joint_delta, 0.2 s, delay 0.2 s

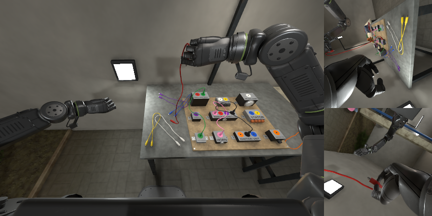R joints 66 53 -36 124 102 -49 -84, 468 -72 469, 81 51 -28, -53 85 -1, 0, tips 16 29 90, 16 47 91, 5 37 53, -9 36 47, -18 35 42. L joints 25 85 -41 121 126 -18 -124, 491 259 220, 86 -13 -50, 15 99 0, 7, tips 14 -26 91, 15 -53 92, 5 -37 62, -8 -34 56, -18 -33 50. Torso joints 822. Base. Head 0 50. Camera 130 1 622, 64 0 -77, 0 -100 0

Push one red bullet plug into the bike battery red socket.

R432527499530482539477499t502515491i502485490m500500500r500500500l500500500 L500500500500500500500501t500500500i500500500m500500500r500500500l500500500 B500500500 E499500
